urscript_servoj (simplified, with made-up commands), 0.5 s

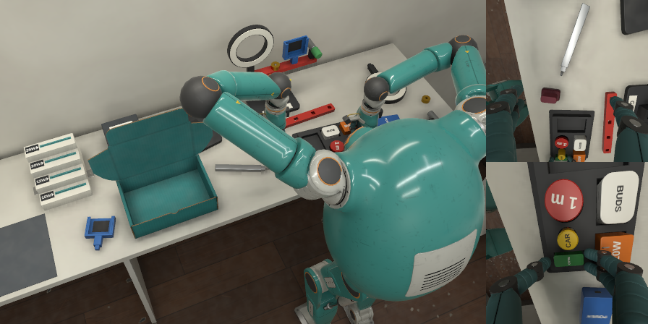R joints 82 54 -77 134 76 -84 104, 302 -113 34, -1 0 -100, 99 -12 -1, 50, tips 0 -33 145, 12 33 147, -12 34 147. L joints 132 73 -120 134 -78 59 69, 343 197 135, 1 0 -100, 99 -11 1, 126, tips 0 75 145, 12 -74 147, -12 -74 146. Torso joints 463. Base. Camera -480 643 1307, 54 -23 -81, -39 -92 0
right: servoj([1.4234, 0.9423, -1.3517, 2.3325, 1.3234, -1.4701, 1.8221])
right: rq_move(155)
right: set_thumb([0.000, -0.033, 0.145])
right: set_index([0.012, 0.033, 0.147])
right: set_middle([-0.012, 0.034, 0.147])
left: servoj([2.3028, 1.2798, -2.1008, 2.3371, -1.3682, 1.0270, 1.2001])
left: rq_move(0)
left: set_thumb([0.000, 0.075, 0.145])
left: set_index([0.012, -0.074, 0.147])
left: set_middle([-0.012, -0.074, 0.146])
set_torso([0.463])
set_base([0.000, 0.000, 0.0000])

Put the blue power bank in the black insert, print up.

right: servoj([1.4666, 1.1144, -1.2731, 2.3430, 1.4912, -1.4716, 1.6847])
right: rq_move(117)
right: set_thumb([0.000, -0.043, 0.145])
right: set_index([0.012, 0.043, 0.147])
right: set_middle([-0.012, 0.042, 0.147])
left: set_thumb([0.000, 0.075, 0.146])
left: set_middle([-0.012, -0.073, 0.147])
